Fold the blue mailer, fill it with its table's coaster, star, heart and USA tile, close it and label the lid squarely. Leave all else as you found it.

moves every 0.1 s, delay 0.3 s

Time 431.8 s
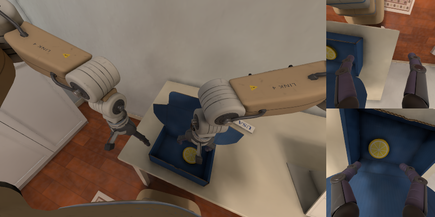C549 R532618303504598517403500525093t500445646i500554647e575524280 L467612306502600507402500522126t500575646i500426647e421515308

R546486473497500500500t500487500e545487488
R551485469496500499500t500493500e548477482
R550486470496500499500t500497500e545483479
R551486472496501499500e549491475
R552490475497501499500e550497471
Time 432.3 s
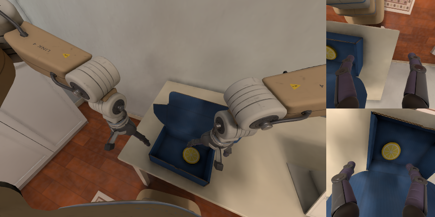C549 R546614295504599514403500525126t500429646i500572647e586520277 L467611305502600507402500522126t500575646i500426647e421515308

R554496480498502499500e548503468
R555503487500504498500
R556511495503505497500
R552517505505506497500
R549523513507508497500
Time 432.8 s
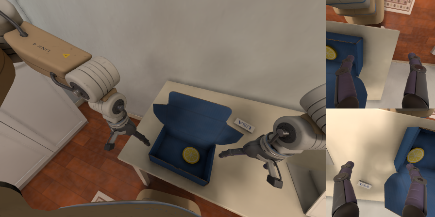C548 R575609284505599510404502527126t500427646i500572646e612513262 L467611306502600507402500522126t500575646i500426647e420515308

R543524521507509497500
R538522529507509496500
R531518537507510496500
R523514544507511497500
R514509548506511498500
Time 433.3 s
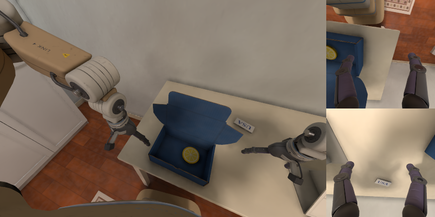C548 R601619291511598518408503540126t500427646i500572646e629523247 L467611306502600507402500522126t500575646i500426647e420515308

R507505551504511499500
R503503551503510499500
R501502551503510499500e456511545
R500501549504511499500
R499501549503511499500
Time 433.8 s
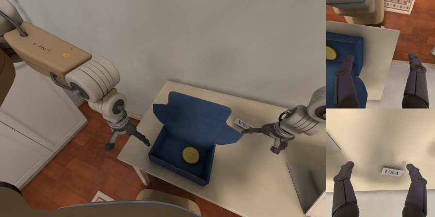C548 R612625316519595523418502557126t500427646i500572646e625530255 L467611306501600507402500522126t500575646i500426647e420515308

R494502535502507499500
R492501515
R494500500
hold
hold
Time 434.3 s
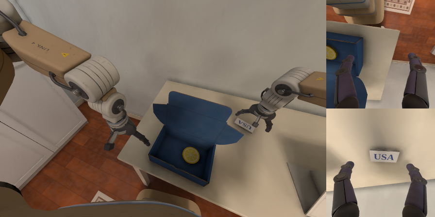C549 R613626339524594522428502569126t500427646i500572646e607534271 L467611305502600507402500522126t500575646i500426647e420515308

hold
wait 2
R493503491
R492503491
R492504491
hold
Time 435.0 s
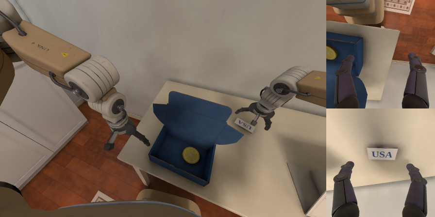C549 R614625341525594524429501570126t500427646i500572646e605534272 L467611305502600507402500522126t500575646i500426647e420515308

hold
hold
R495516494498497501500t500505500i500495500
R496530496
R495533495498497501500t500505500i500495500
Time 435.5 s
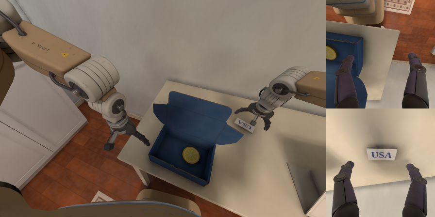C549 R613626341525594524429501570126t500427646i500572646e605534272 L467611305502600507402500522126t500575646i500426647e420515308

R496528493498497501500t500503500i500495500
R496524490t500503500i500495500
R494521487499499501500t500503500i500495500
R493515486t500503500i500496500
Rt500503500i500496500
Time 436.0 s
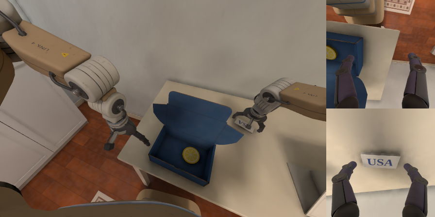C549 R615638344523595523427501569114t500434646i500564647e600544274 L467611305502600507402500522126t500575646i500426647e420515308

Rt500503500i500495500
Rt500503500i500495500
Rt500503500i500495500
Rt500503500i500495500
R491503483t500503500i500495500
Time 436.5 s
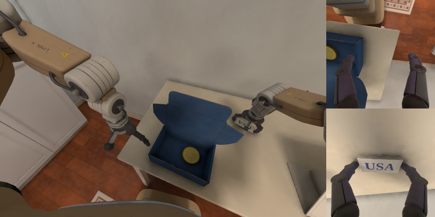C549 R615642345523594524428500569102t500439647i500558647e597549275 L467611305502600507402500522126t500575646i500426647e420515308

Ri500494500
Rt500510501i500483501
Rt500518501i500473499
Rt500520501i500472499
Rt500523500i500470497
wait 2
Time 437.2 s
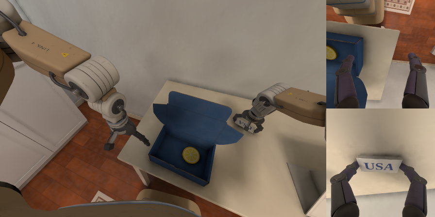C549 R616642344523594524428500569094t500442646i500552647e597548275 L467611305502600507402500522126t500575646i500426647e420515308

R490503483
R489503483
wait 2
R488489484498497501500
R488473483
R487472472
